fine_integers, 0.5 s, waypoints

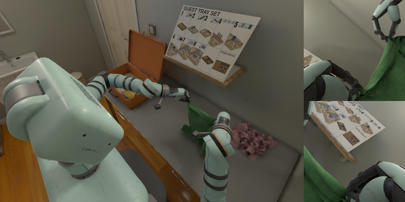R 487 -113 331, 52 14 -84, 81 23 54, 0, tips 13 38 102, 19 46 104, 7 46 104. L 481 63 325, 43 -32 -84, -67 51 -54, 0, tips 13 -45 100, 18 -50 106, 4 -35 99. Base. Camera 62 -204 836, 42 55 -72, 75 -66 -7
48744,-11280,33054,16410,21711,6319,0,1340,3806,10182,1852,4610,10427,653,4563,10378,48121,6327,32530,-12431,25081,-7290,0,1282,-4544,9978,1800,-4983,10601,372,-3486,9930,0,0,0

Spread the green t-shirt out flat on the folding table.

48884,-9438,34168,16332,21371,6766,0,1832,6748,8227,1573,2340,9134,405,3551,9828,49120,8164,33918,-12791,24454,-7673,0,1794,-7013,8175,1603,-2122,9063,379,-3391,9869,-3,-15,0
